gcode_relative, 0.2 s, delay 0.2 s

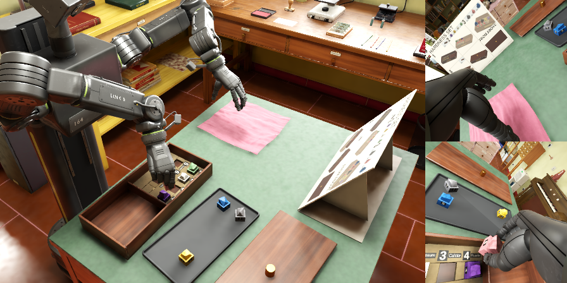R 498 -78 915, 0 0 -100, 84 -54 0, 12, tips 12 22 104, 13 56 105, 5 37 53, -8 36 47, -18 35 43. L 461 260 970, 0 0 -100, -100 0 0, 81, tips 13 10 103, 18 -89 104, 3 -90 105, -11 -90 102, -24 -88 86. Base. Camera 984 -570 1630, -44 63 -64, 82 57 0

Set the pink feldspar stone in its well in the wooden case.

T1 G91 G1 X-19.5 Y19.9 Z-0.5 A-0.3 B-0.3 C7.2 S0.0
